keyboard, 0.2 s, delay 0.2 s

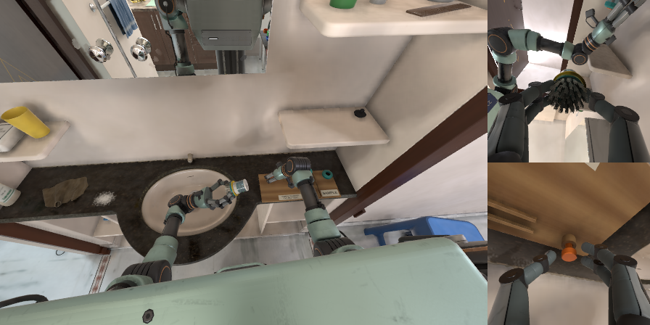R 149 751 450, -25 90 36, -83 0 -56, 38, tips 0 -28 146, 12 27 147, -12 26 146. L -53 594 292, 92 -38 12, -6 18 98, 39, tips 0 28 145, 12 -28 146, -12 -27 146. Base. Camera 1604, 0 82 58, 100 0 0

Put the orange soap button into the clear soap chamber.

R> x20 thumb 0 1 -2 index 0 1 -2 middle 0 1 -2 L> x15
